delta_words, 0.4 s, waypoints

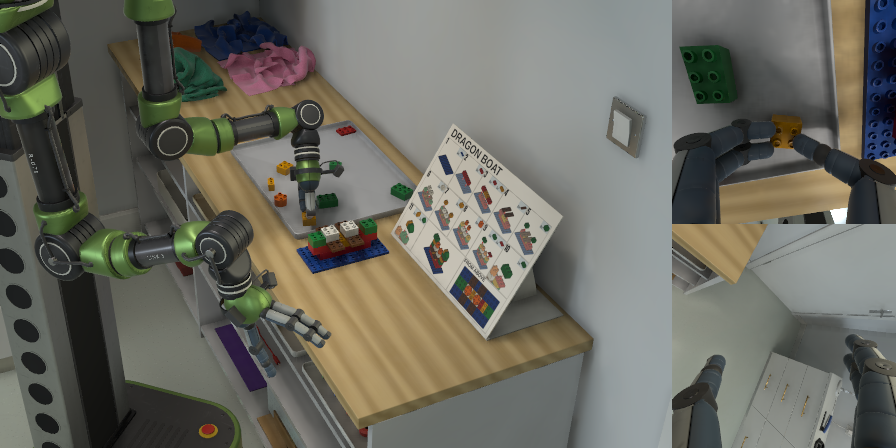R -72 1133 1282, 68 66 -31, 60 -75 -27, 126, tips 0 -75 146, 12 74 147, -12 74 147. L -65 1321 1991, 0 100 0, 12 0 -99, 16, tips 0 17 129, 12 -16 130, -12 -17 131. Base. Camera 2106, 0 56 83, 100 0 0

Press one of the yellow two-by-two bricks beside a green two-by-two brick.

R right 0i500500500m500500500 L right 0 close 16t500496498i500504500m500504500 B500500500
